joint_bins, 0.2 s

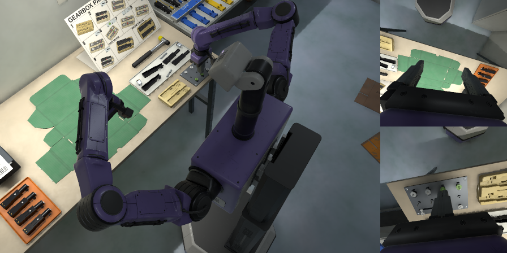R joints 143 66 20 115 -58 -77 62, 438 -361 43, 0 0 -100, 11 99 0, 1. L joints 152 44 54 107 96 111 -166, 427 189 309, 0 0 -100, 0 100 0, 94. Torso joints 687. Base. Camera -108 499 1260, 29 -41 -86, -82 -57 0

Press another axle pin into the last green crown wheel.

124 129 130 127 125 130 128 0 128 128 128 128 128 128 128 255 128 128 128 128
